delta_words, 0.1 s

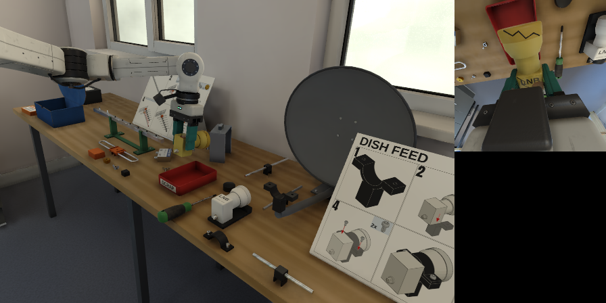R -121 374 925, -10 99 -10, 71 0 -70, 48. Base. Camera 526, 1 39 92, 100 -2 0

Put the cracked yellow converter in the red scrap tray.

R left 12 down 42 away 18 tipaway 0 close 10 B500500500
